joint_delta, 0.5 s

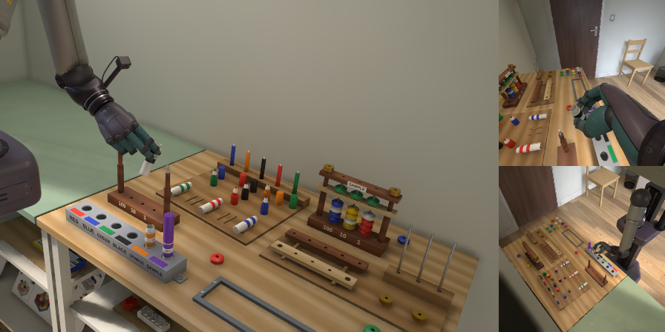R joints -23 38 4 122 117 -67 28, 423 -29 224, 51 -37 -78, -46 -88 12, 15, tips 15 33 124, 24 63 125, 5 62 125, -10 43 55, -22 42 51. Torso joints 761. Base. Camera -161 -701 616, 75 51 -42, 60 -79 11

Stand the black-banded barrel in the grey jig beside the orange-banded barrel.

R357784454490461526984485t502519493i498489496m500491496r500500500l500500500 T501 B500500500
